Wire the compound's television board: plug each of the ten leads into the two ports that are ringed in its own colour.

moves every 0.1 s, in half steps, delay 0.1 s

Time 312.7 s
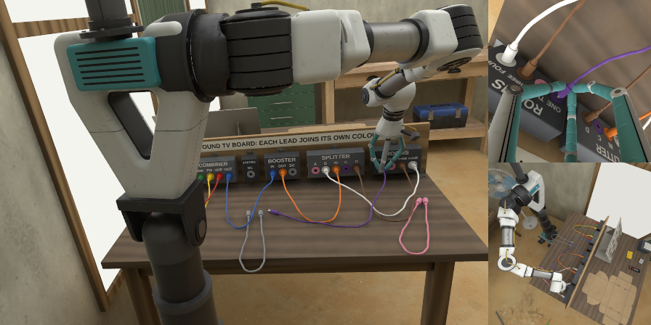C522 R600634525498597525401500490008t500486699i507507699m496507697e587520425

R497494509513500499500t500517494i486486492m511489494
R497492509511500498500t500519493i482485491m512487493
Rt500520492i479484489m514486492
hold
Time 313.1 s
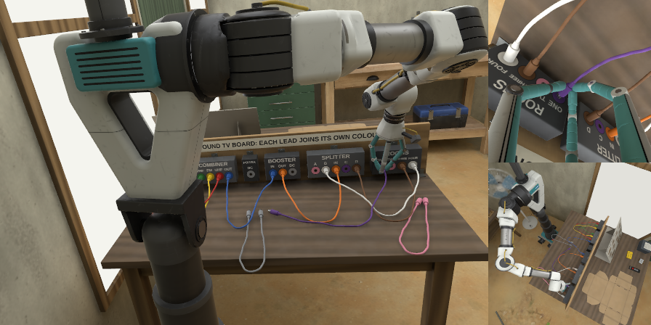C522 R600634526499595531401502490008t500487699i507507699m498507697e588520423

Rm513485492
Ri480484490
hold
Rt500523491i476481487m517483489
R496496505509500499500t500527489i472479484m521480487
R494498504513502499500i471479483m522479486
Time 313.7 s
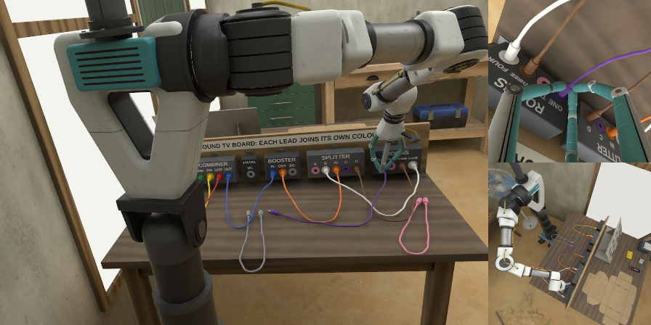C522 R600634526499595531401502490008t500487699i507507698m498507697e588520422

R494498504515506499500
R493496508t500527489
R494496511509506499500
hold
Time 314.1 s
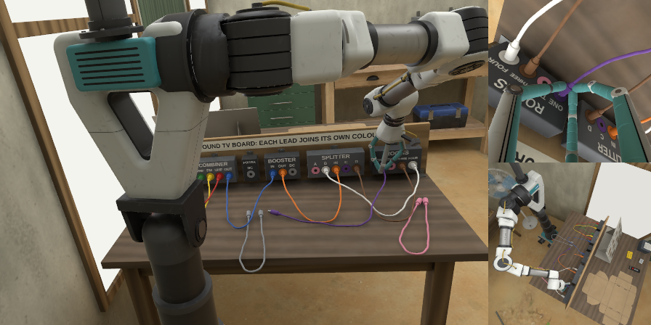C522 R600634526500593537400503492007t500487699i507507698m498508697e589521419

R496496505
R496496500
Rm521478486
hold
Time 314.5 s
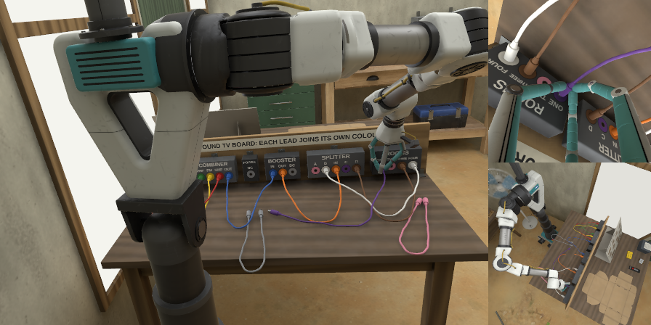C522 R600634526501592538400503494007t500487699i507507698m498508697e590521418

hold
R496494500t500521492i478484489m517484490
R496494499t500507498i492494497m506494497
Rt500499500i501500500m499500500
R496494499500500500500t500499500i501500500m499501500
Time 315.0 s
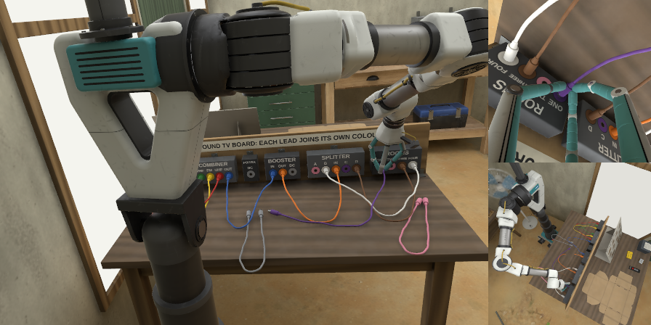C522 R600634526501592539400504494009t500486699i508508699m498508697e590521418

R496496499496496499500t500499500i501501500m498501500
R497496497492490497500t500498500i501501500m498501500
R498498493485482494500t500495500i506503500m493503501e489490530
R497498490479476492500t500494500i508502500m490502502
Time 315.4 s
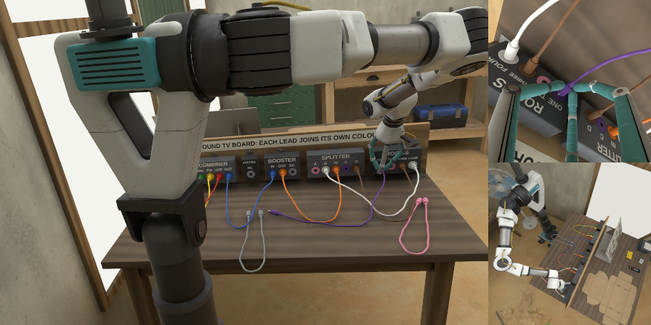C522 R600634526500593536401504490015t500483699i510510699m494509697e589521419

R497498490474472490500t500497500i507501500m490501502
R495498490472470490500m493500501
R495498490474470490500i503499501m496500501
R495498490477474492500i503499501
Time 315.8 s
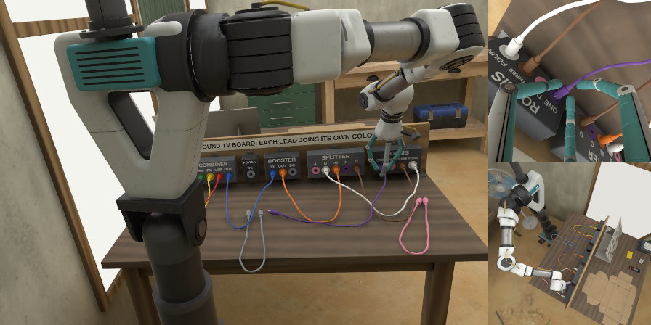C522 R600635524501597524403507476026t500479699i516511699m484510699e587519425

R497498490483480494500i503499501
R496498492487486495500m499500500
Ri504499501
hold
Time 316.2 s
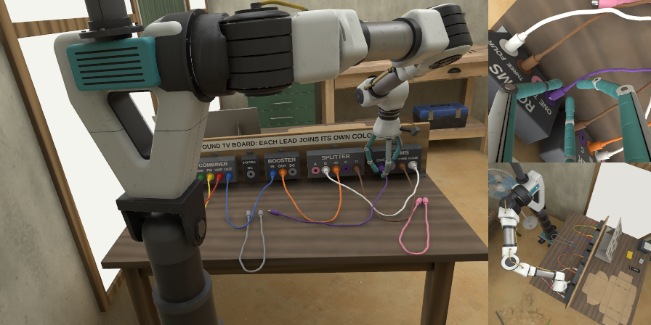C522 R599635523502599515407507464027t500479699i516511699m483510699e585519430

R500496496
Ri504499500
Ri505499500
hold
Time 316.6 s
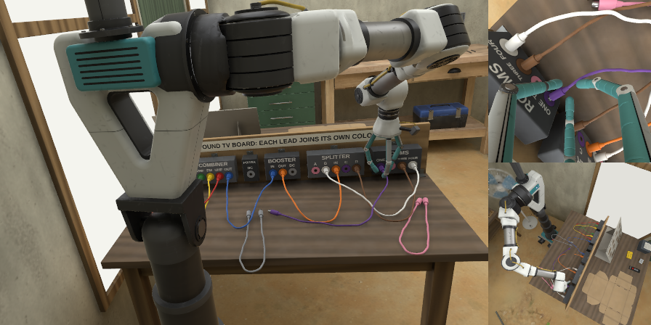C522 R600635522502599514407507464027t500479699i516510699m482510699e584519431

hold
hold
Ri504500501
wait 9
Ri504500501
R499498497
R501500496498500499500
Rt500504500i497497500m504497500
R501500496i496497500
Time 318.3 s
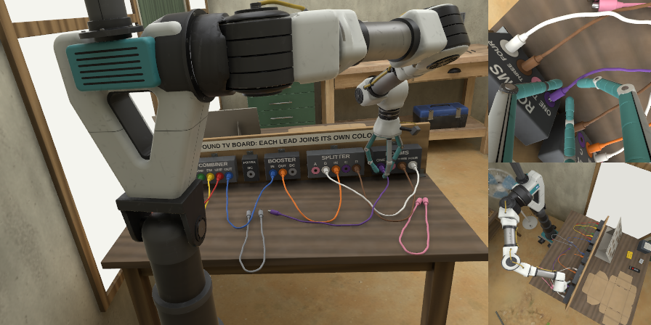C522 R600635522502599514407507464028t500480699i518510700m482510699e584519431

Rt500504500i496497500m504498500
Rt500504500i496497500m504498500
Rt500504500i495496499m504498500
Rt500504500i495495499m504498500
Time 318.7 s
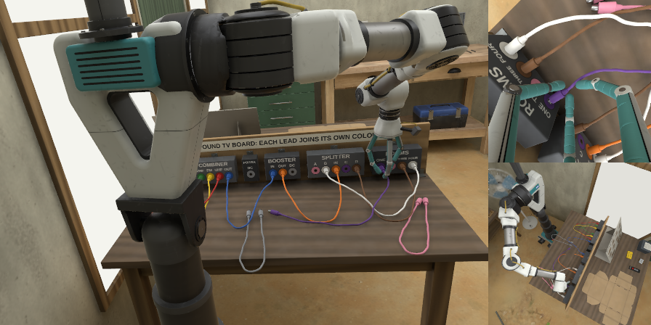C522 R600635522502599513407507464016t500486699i514510700m489507699e584520431

Rt500504500i495495499m504498500
Rt500504500i495495499m504498500
Rt500499500i494495499m504497500
Rt500501500i498497499m501499500
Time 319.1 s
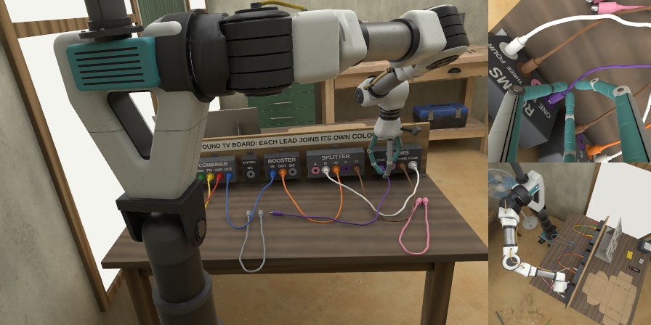C522 R600635522502599513407507464011t500489699i513509701m492505700e584520431

Rt500506498i490493496m507495497
Rt500513496i484489493m514492494
Rt500516494i479486491m519489491
hold
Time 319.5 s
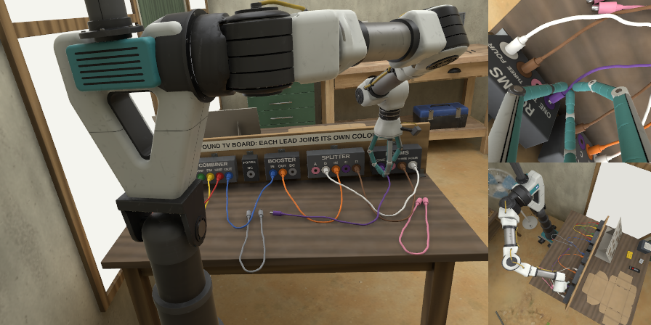C522 R601635522502599513407507464004t500490699i507507698m496505699e584520431

Rt500516495
Rt500516494
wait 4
R496496500
R492492504
R491490507
R492488516
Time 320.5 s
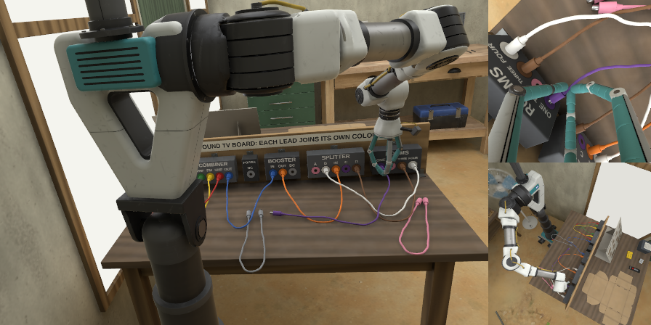C522 R600635522502599513407507464002t500490699i504506698m496505699e584520432

R494488523
R493488530
R494488534
R491486537
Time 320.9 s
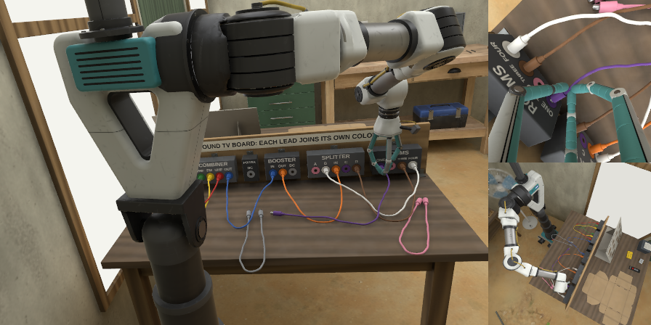C522 R601635523502599512407506465003t500491698i505507698m497506699e583520433

R489486536
R488486532
R489486530
R489486530
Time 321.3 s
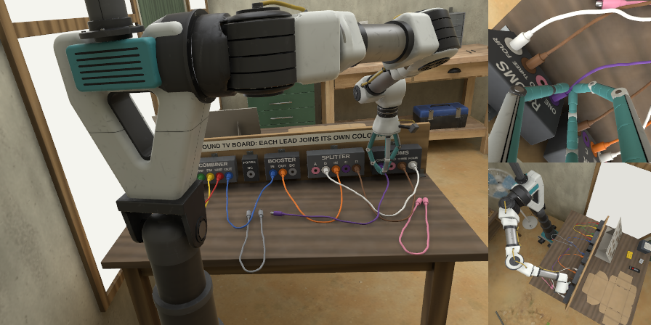C522 R600635525502599511407506465005t500492698i507509699m498508699e582521436

R489490519
R492496499e508498490
R493498491
R493498491
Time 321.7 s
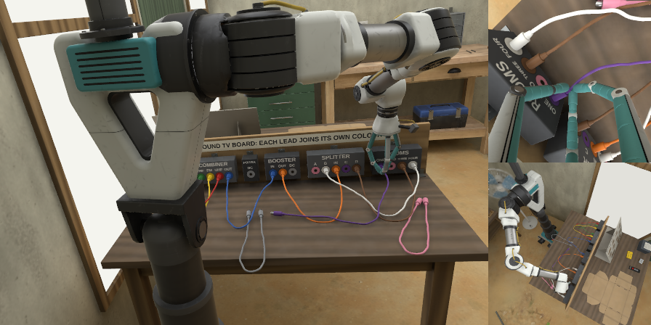C522 R600635524502599512407506465005t500492698i507509699m498508699e582520435

R494498493
hold
hold
hold
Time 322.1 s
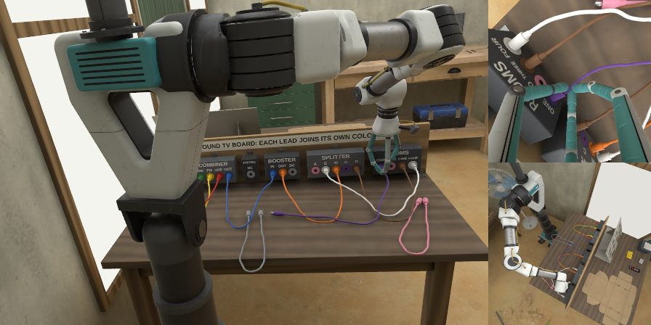C522 R600635524502599513407507464004t500491698i506507698m497506699e583519433

Rt500512496i487489494m513488493
R495496496t500503498i496494497m502494497
R496496494t500493500i507500500m491501500
Rt500491501i511502501m487504501
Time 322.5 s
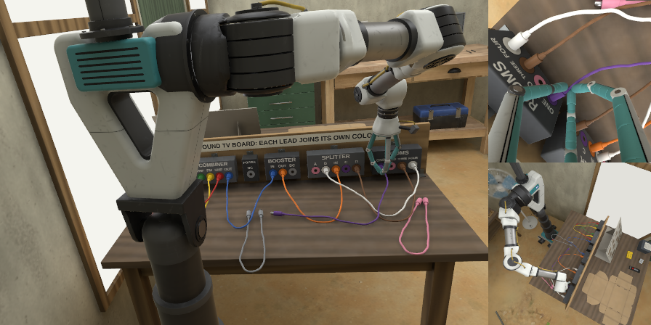C522 R600635524502599514407507464006t500488698i506507698m495505698e583519433

R498496493t500491501i513503502m486506501
R499494491t500493501i513503502m493504501
R497484484500498500500t500498500i512502502m498501500
R492472480500496500500t500498500i513502502m498501500
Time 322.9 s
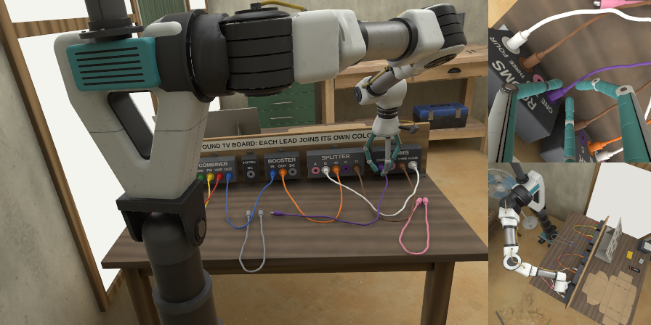C522 R600634523502599514407507464027t500479699i515511699m482510699e584519432

R469460469499488502500i511502502
R440454461499480504500t500499500i507501501
R404462454497472508500i497500499e520472456
R378476455497464509500i494499499
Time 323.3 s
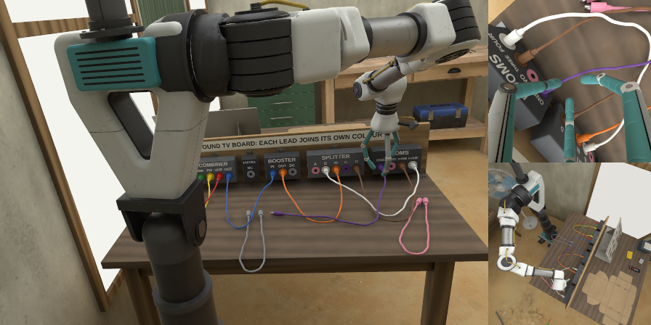C522 R595629519500599513409506458036t500477699i527512701m481511699e586516427

R359488454497460509500i494499499
R352494456497460509500
R350496457497460509500e503494492
R350496457497460509500i499500500
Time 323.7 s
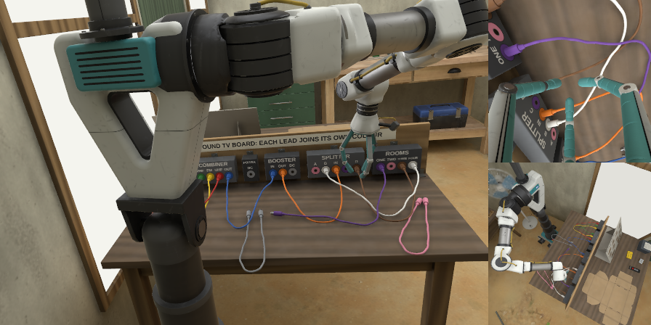C522 R571627511492599511421500438033t500477699i520511699m480511699e589513422

R350498457497458509500
R350498457494458511500
R350498457494458511500e491502524
R350498457496458511500e487504529
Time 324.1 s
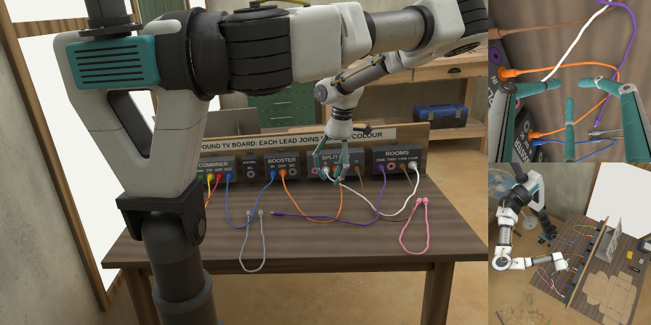C522 R548627505485599506437495422032t500477699i520511699m480511699e588513424

R350498457497458509500e485500535
R351496460497460509500
R351504460497458509500
R358514462497460509500
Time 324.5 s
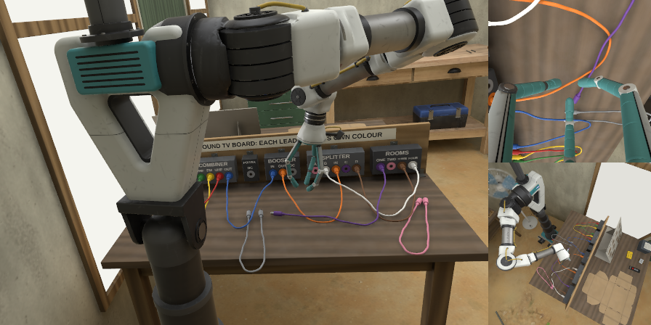C522 R524627498480598500456491411032t500477699i520511699m480511699e585514431

R378534472497462509500
R404550484497466509500
R431554491497474508500
R454546498498482506500
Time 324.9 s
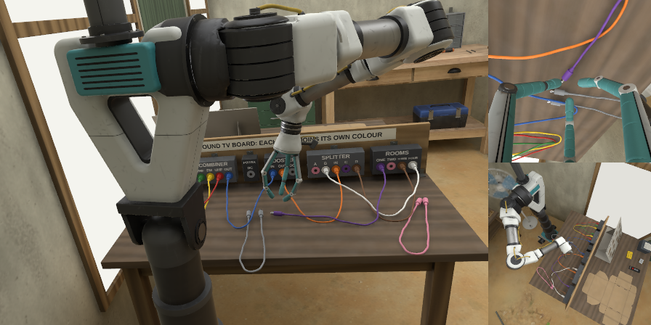C522 R509633494477597495472488405032t500477699i520511699m480511699e581517438

R473528498
hold
hold
hold
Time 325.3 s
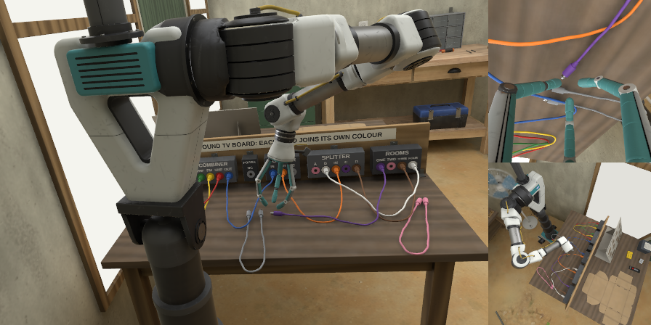C522 R504638494475597493478487403032t500477699i520511699m480511699e577521442

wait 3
R498500499e501494498
hold
R498500499
hold
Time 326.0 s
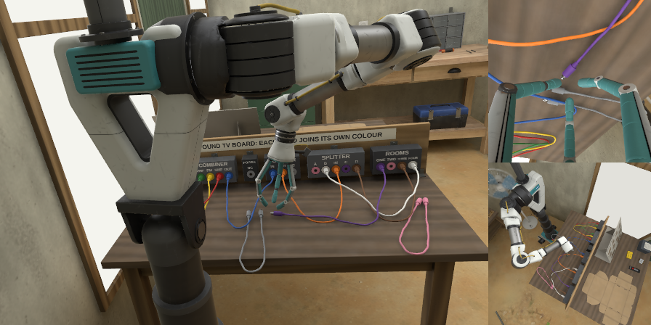C522 R505638494475597493478487403032t500477699i520511699m480511699e577521442

hold
hold
R507508498500498500500
R516520497
R525534496
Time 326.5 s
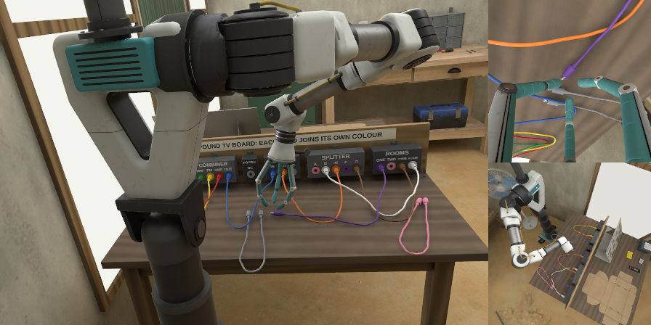C522 R505638494475597492479487403032t500477699i520511699m480511699e577521443

R525544496
R518542496
R510536497503500499500t500503500i498499500m502499500
R503524499t500505500i496497500m504498500
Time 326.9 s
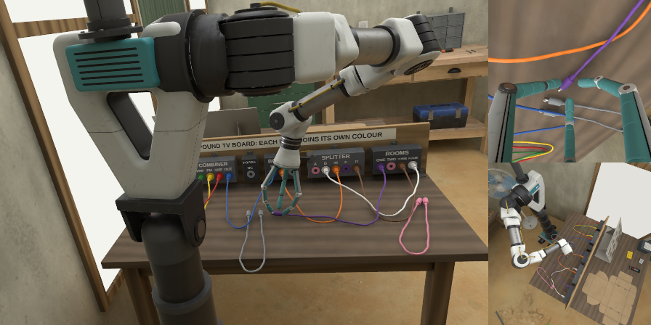C522 R509645494475596492479487403032t500478699i520511699m480511699e577525442

R498514499t500505500
Rt500505500i496498500m504498500
R499504497t500505500i496498500m504497500
Rt500505500i496497500m504497500
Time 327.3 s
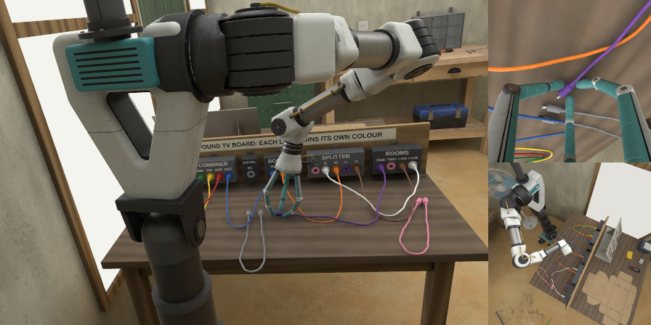C522 R509647494475597493479488403022t500483699i516510699m484509699e577526442

Rt500500501i497497500m504497500
Rt500504499i496496499m505497498
R498504495498500499500t500511496i488491495m514491494
Rt500519493i480487491m522487490
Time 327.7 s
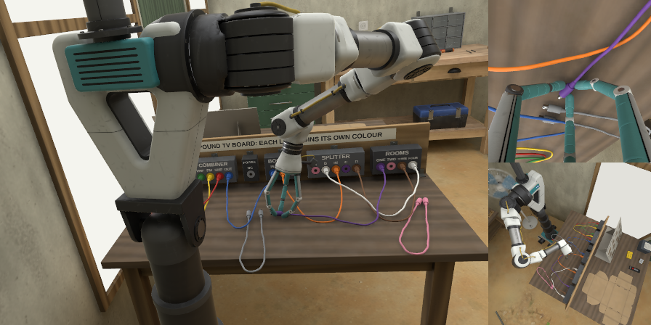C522 R509647494475597494479488403017t500485700i512508700m487508700e577526441

Rt500520492i479487490m520486490
R498500495t500518493i481487491m514485493
R500484496i483486491m510484494
R502462494500506500500m509484494
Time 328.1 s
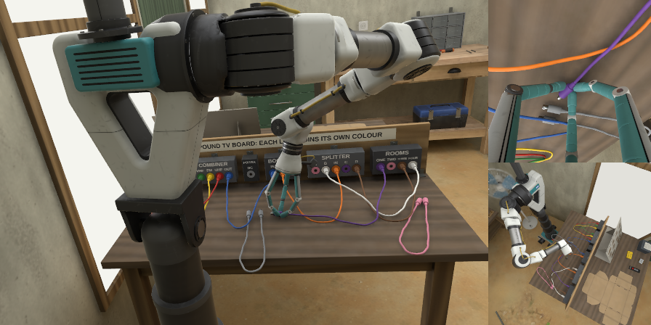C522 R509648494475597493479488403009t500487699i508508698m495508697e577526442

R512432496503518499500t500516495i488488494m506485496e527462467
R522408493504532500500t500513496i492490496m502488497e538452448
R533394493505542498500i493489496m502487497e547444430
R540394491505548498500t500516494e550448418
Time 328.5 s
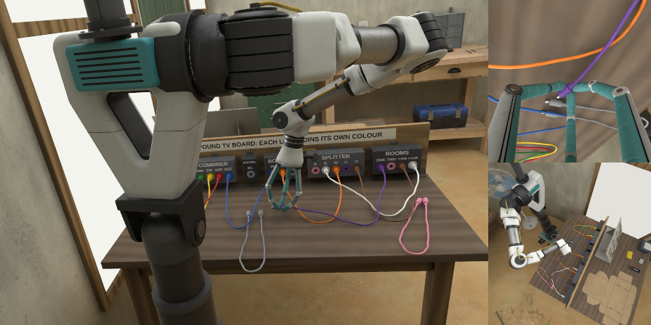C522 R511640494475597496472489405010t500485699i508507698m493506697e580521438

R552410502507550498500t500517494i494490496
R566432518507552498500
R581460534507552498500
R592478545507552498500i495490496m502488497
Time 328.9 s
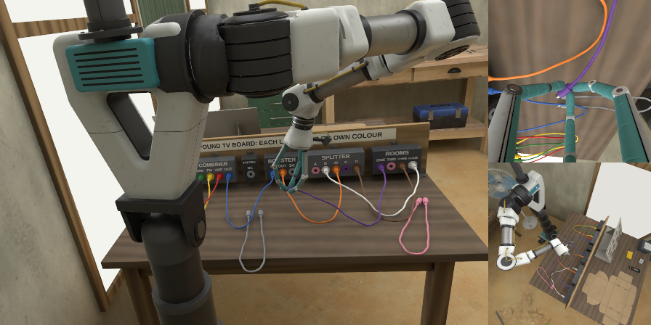C522 R520625496477597507445493417010t500485699i508506698m493506697e588514424

R599492549507552498500
R602496553507552498500
R601498555508552496500i496489497e508498479
R603496555508552496500e506498485
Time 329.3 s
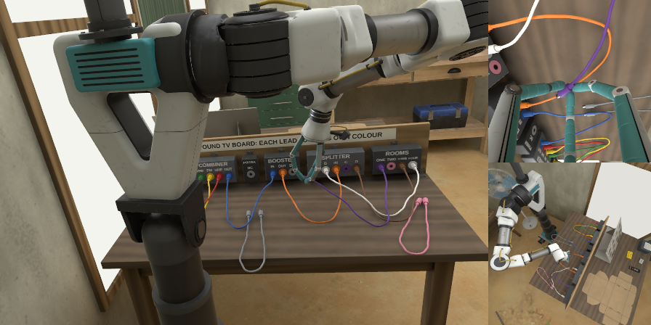C522 R534623503480597515427495432010t500485699i508506697m493506697e590515419

R603496555508552496500
R601498555508552496500m501489498
R598508551508552496500
R591520547508552496500i496488496
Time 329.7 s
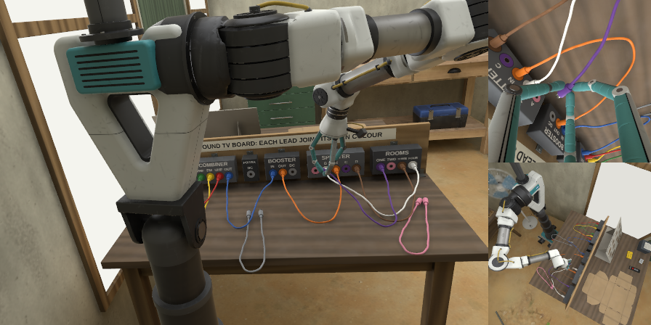C522 R553623513488596524409499458010t500485699i509506698m493506697e590515417

R580538536507550498500
R567552527507546498500
R552554521505538498500
R537546520505530498500
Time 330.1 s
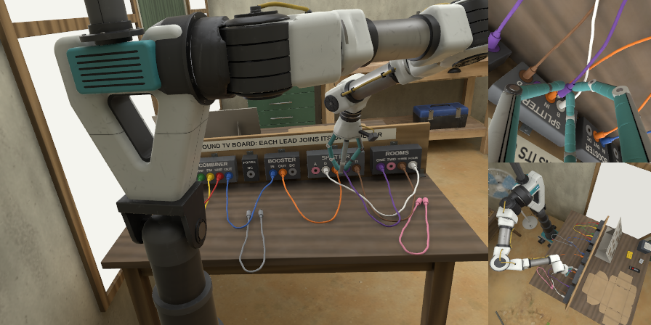C522 R566629520495595530401500483010t500485699i509506698m493506697e590519419

R523530524
R512516526503510499500
R505504521
hold
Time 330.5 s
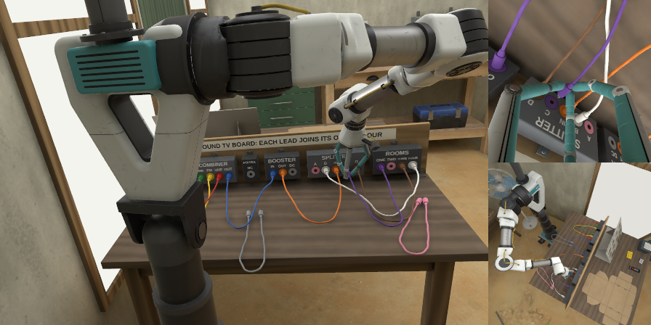C522 R570635524499595532400501493010t500485699i509506698m493506697e588522422

hold
Rt500518493i496489497
hold
hold
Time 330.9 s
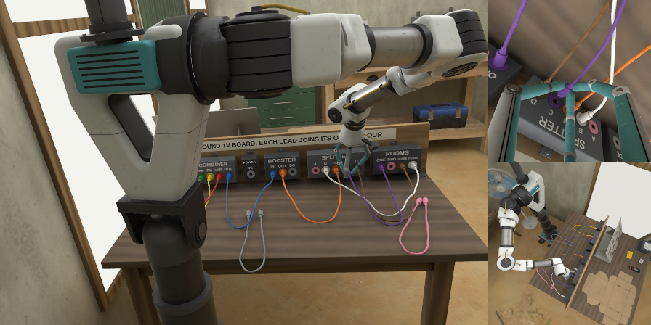C522 R571635525499595532400501494010t500485699i509506698m493506697e588522422

R496498500504500500500t500515495i488492495m511492495
R494498504509500499500
R493498508509500499500
R493498512509498499500
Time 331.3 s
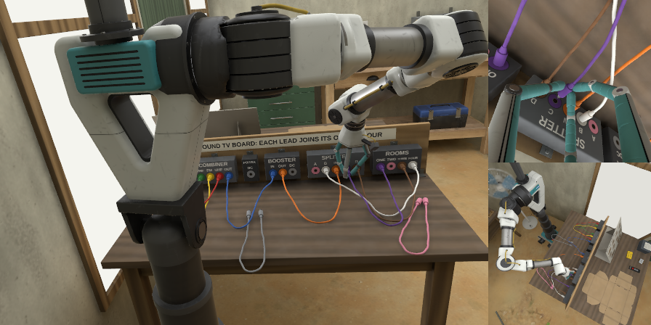C522 R571635526500594534400502494010t500485699i508507698m494507697e588523421

R496498518
R499498519507500498500
R500496517511500498500e499506497
R498496510516500497500e504508484
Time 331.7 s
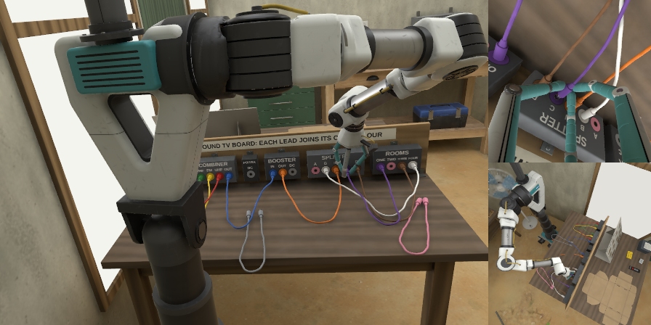C522 R570635528500593537400502493010t500485699i508507698m494507697e588524422

R497494508518500498500
R497494508518500498500t500516494i486489493m510489495
Rt500518494i484488492m512488494
Rt500520493i481486491m514486493
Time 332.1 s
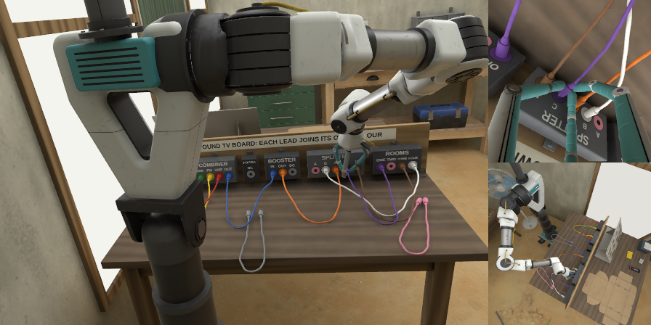C522 R571635529501590544400504494009t500486699i508507698m496507697e589525419

Rm513486493
R496494505
hold
hold
R497492514500502500500t500523491i477484488m516483490
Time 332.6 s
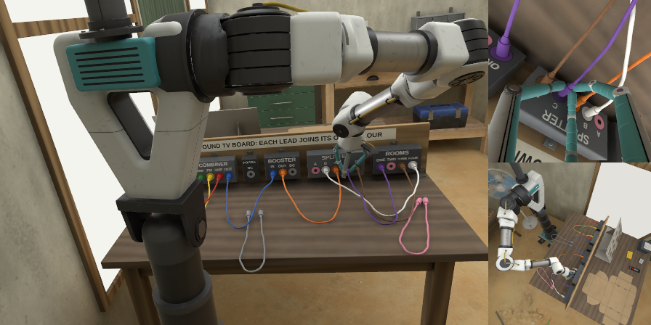C522 R571635530501589546400504494009t500486699i508507697m497507697e589526418

R497490520500504500500t500527489i473481485m520481487
R495486526500506500500i472481485m521480487
R493486530500506500500t500528489
R494486528t500527489m519480488
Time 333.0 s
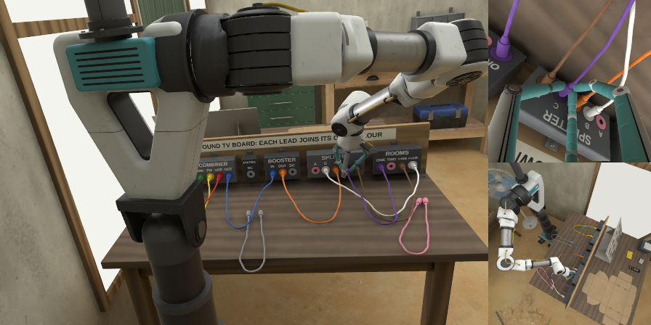C522 R571635530502589545400504497008t500486698i509507697m498507696e589526420

Ri471482485m522482487
R495494507
R496496494
R495496492
